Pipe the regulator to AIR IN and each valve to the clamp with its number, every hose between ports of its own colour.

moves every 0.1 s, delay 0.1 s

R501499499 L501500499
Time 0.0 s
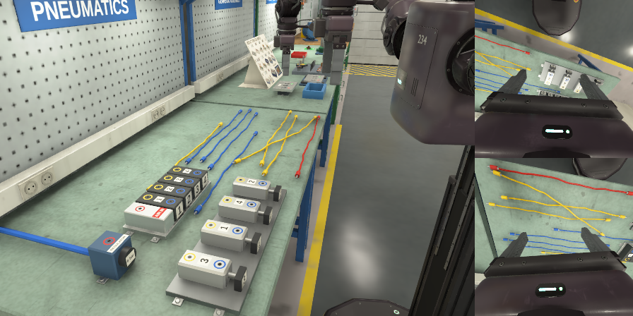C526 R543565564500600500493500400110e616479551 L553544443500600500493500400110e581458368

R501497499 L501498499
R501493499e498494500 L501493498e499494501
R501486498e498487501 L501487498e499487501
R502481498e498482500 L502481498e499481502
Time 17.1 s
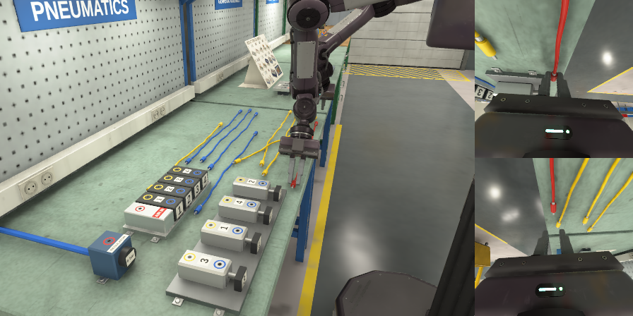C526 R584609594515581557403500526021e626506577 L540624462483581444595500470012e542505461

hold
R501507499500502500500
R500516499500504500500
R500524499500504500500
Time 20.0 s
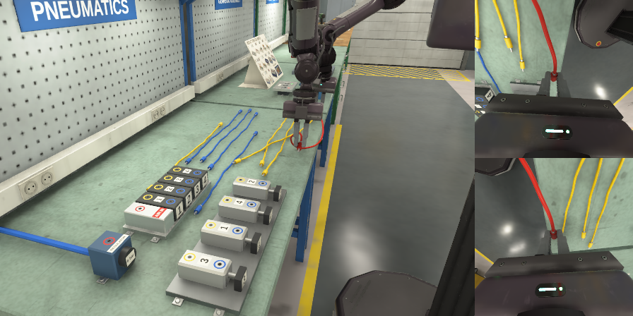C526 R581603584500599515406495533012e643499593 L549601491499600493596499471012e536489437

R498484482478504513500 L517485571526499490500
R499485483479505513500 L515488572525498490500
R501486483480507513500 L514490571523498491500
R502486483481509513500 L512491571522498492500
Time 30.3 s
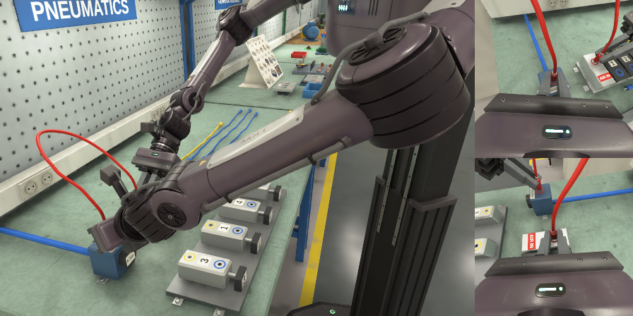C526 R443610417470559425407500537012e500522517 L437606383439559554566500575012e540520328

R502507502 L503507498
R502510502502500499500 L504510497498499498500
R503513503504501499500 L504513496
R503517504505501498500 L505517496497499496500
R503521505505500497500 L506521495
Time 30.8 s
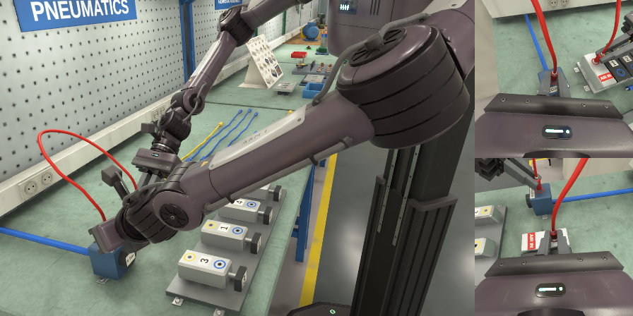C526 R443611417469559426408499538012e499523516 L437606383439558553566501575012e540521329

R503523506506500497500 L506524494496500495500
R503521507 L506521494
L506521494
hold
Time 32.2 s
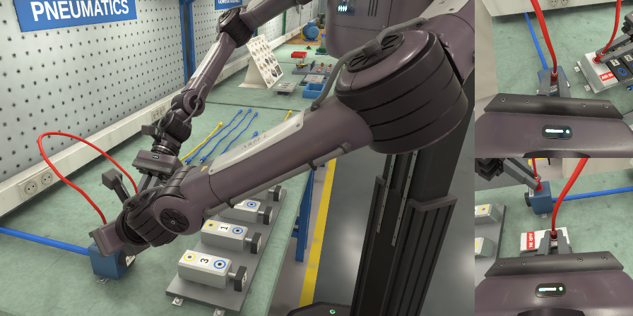C526 R443612417469559426407499538012e500523517 L437607383438558553566501575012e541521328

hold
hold
R502498500500500500500
hold
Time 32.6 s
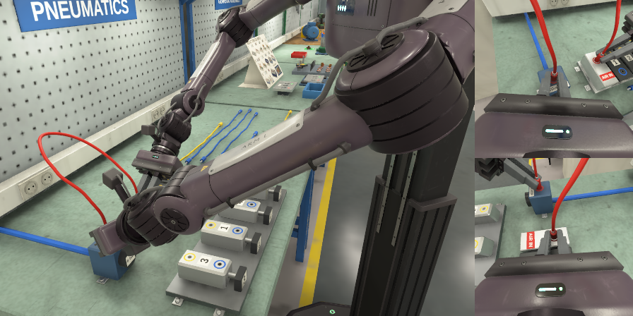C526 R443612417469559426407499537012e500523517 L437607383438558553566501575012e541521328

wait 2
R502499500500500501510 L501497501501500501510
hold
R502499500499500500500
hold
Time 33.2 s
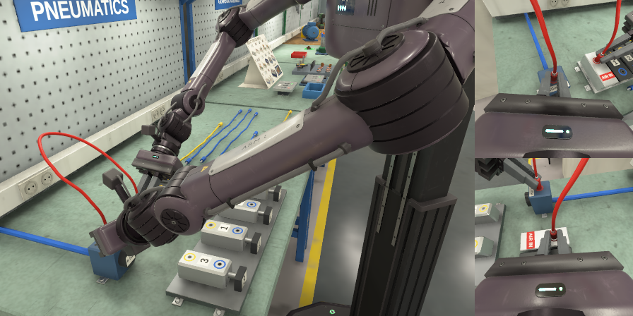C526 R443612416469559425407499537020e500523517 L437607383438558553566501575016e541521328

R502501502 L502500498
R503497505 L506497495
R505492511501500500500 L513493491499500499500
R509484521503499498500 L526486486497501498500
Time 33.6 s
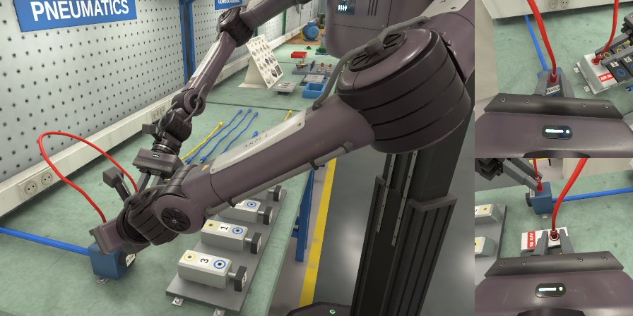C526 R444611418469559425407499537022e501521519 L439606382438558553566501575022e543520325

R513478530506498497500 L539479482494502496500
R512477534510496495500 L551478483491503493500
R511481534514494492500 L559481488487505490500
R507484533519491491500 L564486493484506487500
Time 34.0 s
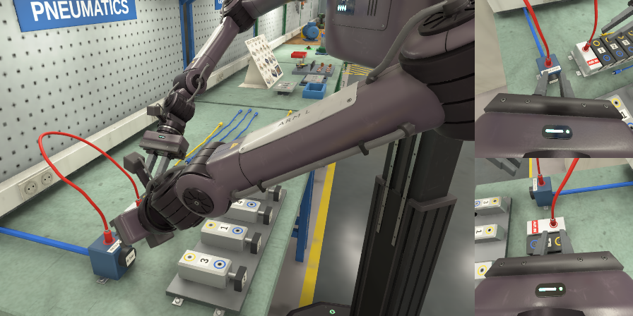C526 R448602432476569432406501533022e503509529 L457598375445568548568504573022e554507310

R505488533522489492500 L565489497483507486500
R504491533524487493500 L563493501483509486500
R505493534525485494500 L559496504484510486500
R505496531524483496500 L547499506487509488500e487486505
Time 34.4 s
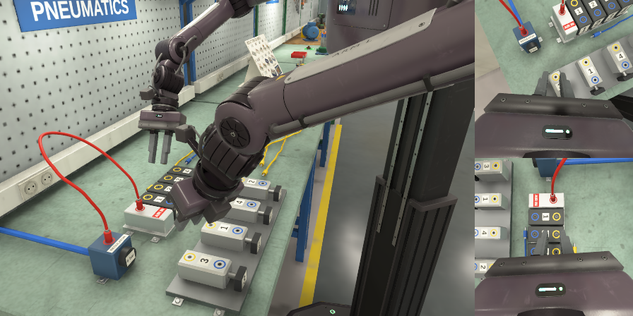C526 R450597446494590456401502517022e498502527 L485593375466588534577506563022e557497306

R505500528521483497500 L534503508489509490500
R504501521516486498500 L521504508492507493500
R502501512511490499500 L510503506496504496500
R502501505506495500500 L504502503498502498500
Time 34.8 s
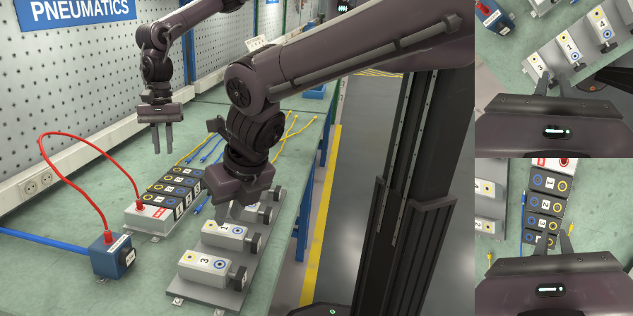C526 R451597457504598482400504496022e493500521 L497594379480595524585504553022e551494309

R502500501 L502501501
R502500500
hold
hold
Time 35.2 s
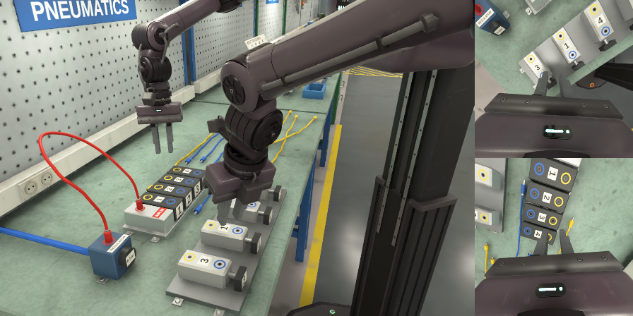C526 R451597458505599485400504493022e492500521 L497595379482596523585504552022e550494309

hold
hold
L501500499
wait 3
B499499496
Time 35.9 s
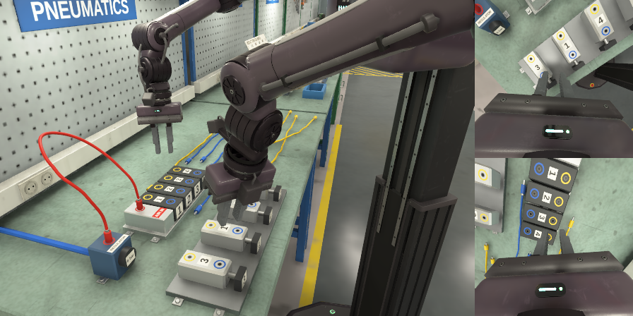C526 R451597458505599485400504493022e492500520 L497595379482596523585504552022e550494309

R501500499 B496495489
B492491479
B488487469
B485484460
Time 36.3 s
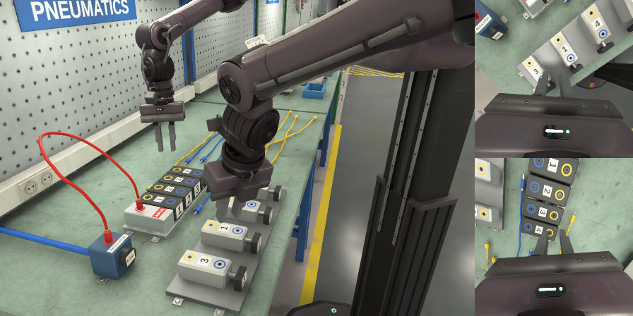C526 R454598466504599485400504498022e500500530 L496595385483596524588503548022e545494316

R502499504 B482481452
B479478445
B476476438
B474474433
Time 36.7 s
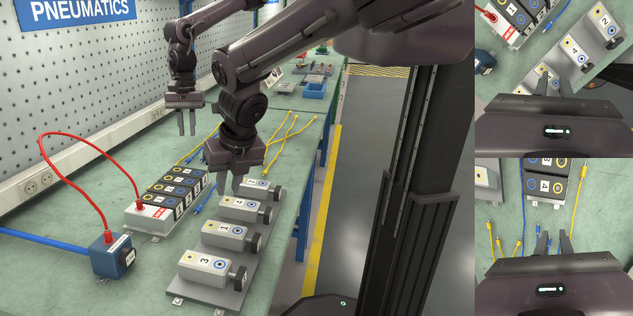C526 R466598499502599484401504513022e523500556 L496595412487596526594504534022e532494337

B472472428
B471471425
B469470422
B469470421
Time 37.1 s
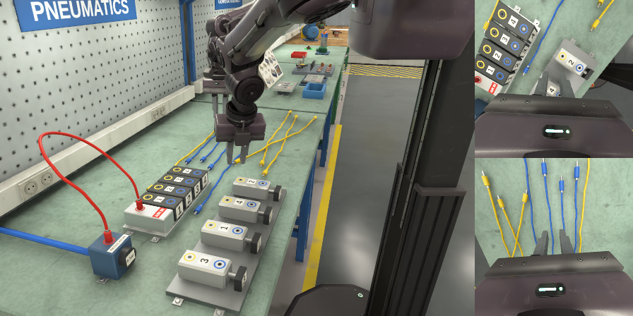C526 R493598540498599484406504535022e562500583 L502595449493596528599504512022e521494368

B469470421
B470470422
B471471425
B472473429
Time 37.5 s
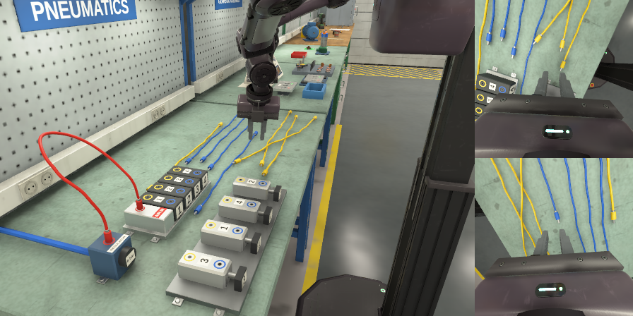C526 R532598577494599485418504557022e608500602 L519595487500596529599504488022e517494403

B474474433
B477476438
B480479445
B482482453
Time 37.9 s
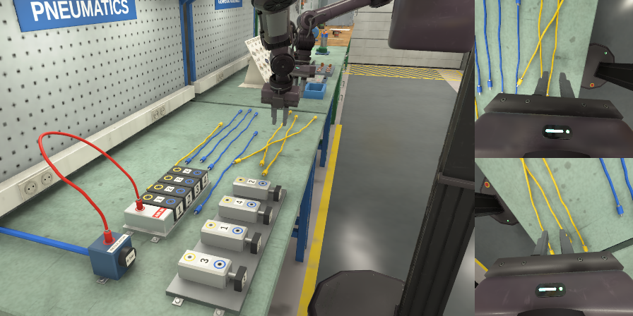C526 R570598600491599487431504572022e648500608 L539595514506596529595504468022e519494431

B485484461
B489488470
B493492479
B496495489
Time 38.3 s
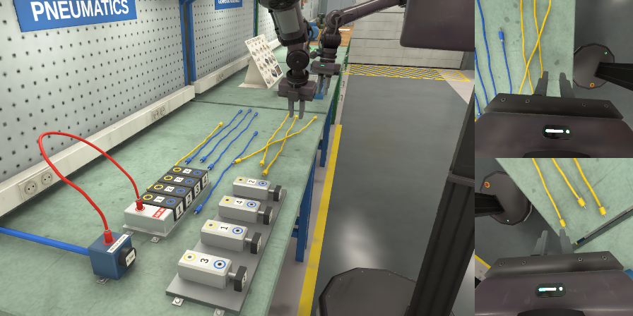C526 R592598609490599488439504579022e668500608 L552595527509596528591504458022e523494444

hold
hold
hold
hold
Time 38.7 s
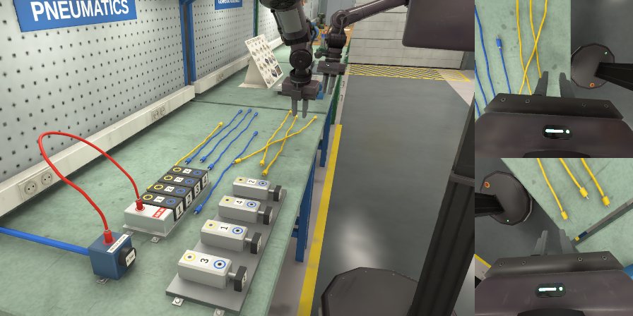C526 R594598609490599488440504580022e669500608 L553595528509596528590504457022e523494445

hold
R499499501502499499500 L494501496497501503500
R494500503504497497500 L482504493493503506500
R489503505508493495500 L467508487488505509500
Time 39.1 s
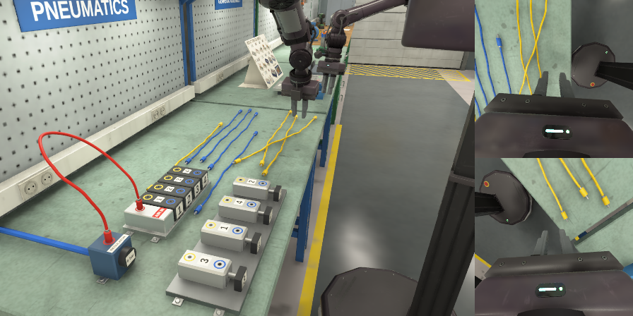C526 R594598610491599490439503579022e666500609 L551596527507597524589505455022e523494448

R487506505513490492500 L454512480482505512500
R488509502518488489500 L445513474478505514500
R491510498520487487500 L442512470475505515500
R495509496521486485500e445502486 L444509469474504515500
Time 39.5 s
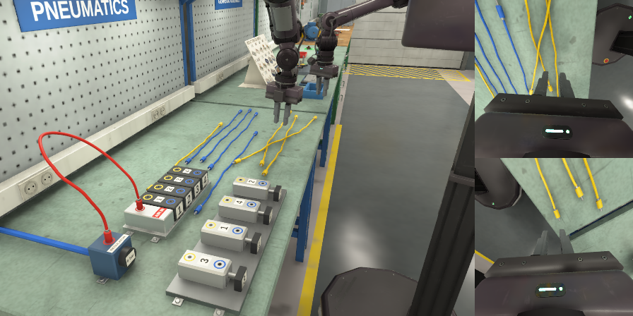C526 R588601612505599511427496569022e650501606 L529601518490599496584506447022e525491462

R497507497521486484500e438495480 L449507471475503514500
R497506501520488484500e437497473 L454507475477502513500
R497506503518490485500 L460508479480502511500
R498509501513493488500 L473510485486502508500
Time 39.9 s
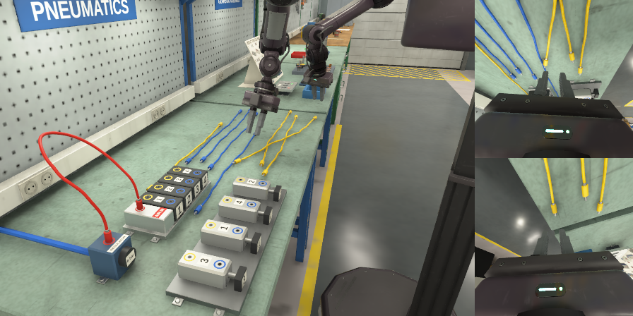C526 R586605612522588543414497551022e626501596 L507605506471588462581502442022e531496479

R500511499507496493500 L485510492492501505500
R501506499503498497500 L495506496496501503500
L500502498
hold
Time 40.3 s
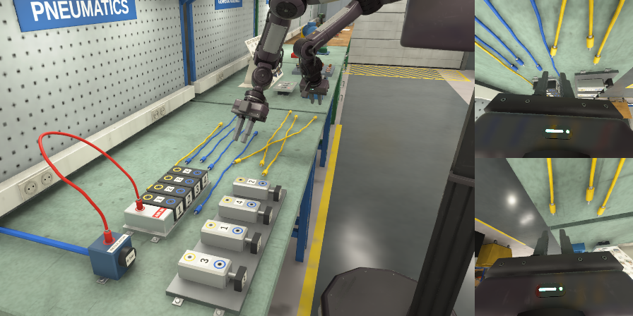C526 R585609612527580553411500546022e620505591 L501608503465581453580500440022e535501484

hold
hold
hold
R500506498 L505506502500504500500
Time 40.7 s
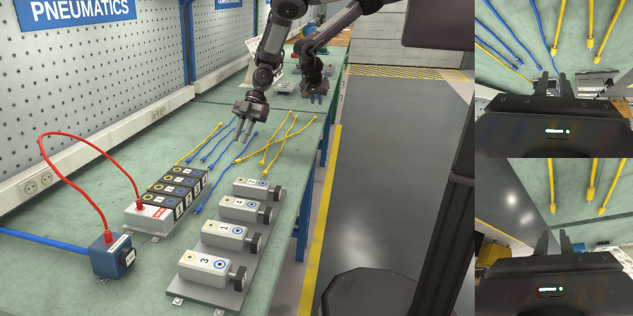C526 R586609612527581552411500546022e620505591 L501609503465581453580500440022e535501484

R500514498 L508514505501507500500
R500523498499500500500 L508523506501507500500
R499529499 L505528504500505500500e513527506
R500527499 L504527502500503500500e513530503
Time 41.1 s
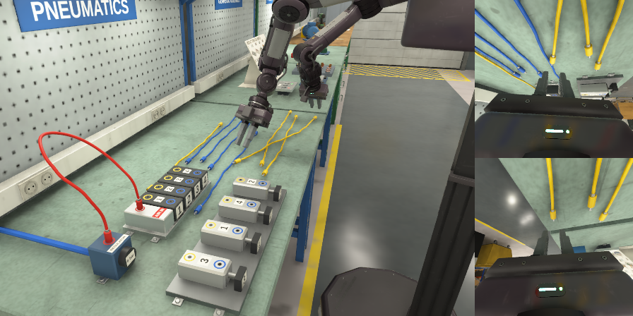C526 R585617612528581552411501546022e618511587 L503616506461581457574500433022e538508486

R501520499 L501521500e512525501
R501514498 L501514499
R501511498500500501500 L501509498
R501505499 L501504498500500500500
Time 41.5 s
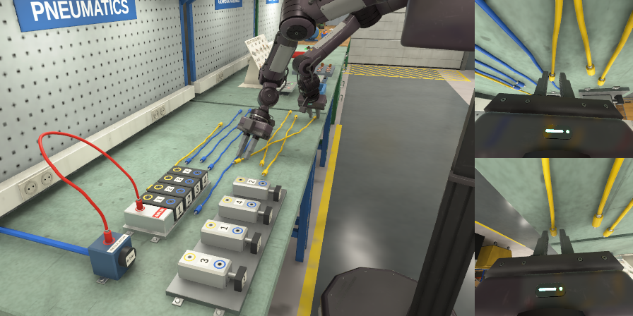C526 R585626612528581552411501546022e617516583 L504625506460581457573500432022e542515486

hold
L500499501
L497499501
L493499495
